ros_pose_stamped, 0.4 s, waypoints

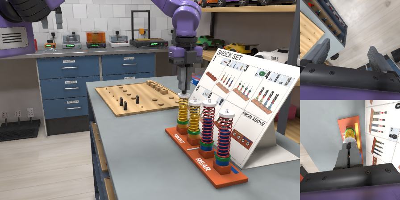R 294 -645 997, 0 0 -100, 74 -67 0, 8. L 490 165 1153, 0 0 -100, 0 100 0, 94. Base. Camera -474 -966 1220, 82 48 -31, 50 -86 0
right_pose: {position: {x: 0.2936, y: -0.6454, z: 0.9971}, orientation: {x: -0.913, y: -0.408, z: 0.000, w: 0.000}}
right_gripper: {position: 0.0081}
left_pose: {position: {x: 0.4899, y: 0.1652, z: 1.1531}, orientation: {x: 0.000, y: -1.000, z: 0.000, w: 0.000}}
left_gripper: {position: 0.0940}
base: {forward: 0.0000, left: 0.0000, turn_left: 0.000}

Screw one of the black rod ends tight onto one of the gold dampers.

right_pose: {position: {x: 0.2933, y: -0.6456, z: 0.9977}, orientation: {x: -0.913, y: -0.407, z: 0.000, w: 0.001}}
right_gripper: {position: 0.0321}
left_pose: {position: {x: 0.4898, y: 0.1658, z: 1.1532}, orientation: {x: 0.000, y: -1.000, z: 0.000, w: 0.000}}
base: {forward: -0.0007, left: 0.0000, turn_left: 0.000}
